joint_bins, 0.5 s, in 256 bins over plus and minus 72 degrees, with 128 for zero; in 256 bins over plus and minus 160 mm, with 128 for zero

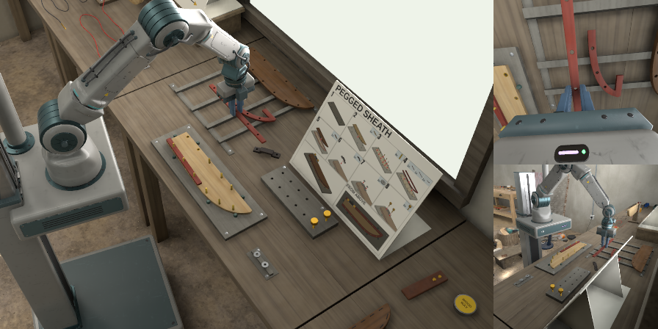R joints 4 46 24 100 -26 40 -69, 575 125 875, 0 1 -100, 98 22 0, 15. Torso joints 553. Base. Camera 128 -1191 2190, 23 62 -75, 94 -35 -1

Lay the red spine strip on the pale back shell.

146 113 127 161 125 110 120 1 128 128 128 128
